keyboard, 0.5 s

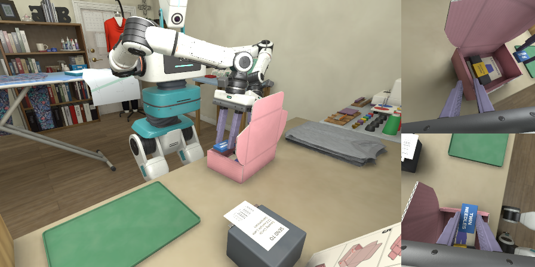R 81 314 642, -16 98 -15, -70 0 72, 39. L 225 354 828, -10 74 -66, -76 -49 -43, 28. Base. Camera 1213, 0 40 92, 100 0 0

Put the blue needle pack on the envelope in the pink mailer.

R> d38 f77 w29 q1 x11 L> x1
